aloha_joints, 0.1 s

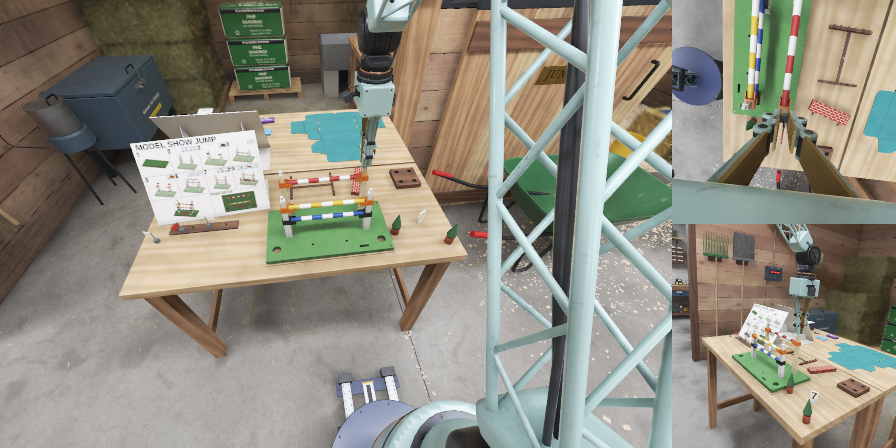R joints -11 33 99 0 49 91, 787 142 262, 0 0 -100, 99 17 0, 13. Torso joints 146. Base. Camera 59 213 754, 66 2 -75, 4 -100 0
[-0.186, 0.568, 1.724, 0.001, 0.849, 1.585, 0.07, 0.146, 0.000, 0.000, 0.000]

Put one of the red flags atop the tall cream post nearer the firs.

[-0.187, 0.567, 1.727, 0.001, 0.847, 1.587, 0.04, 0.146, 0.000, 0.000, 0.000]
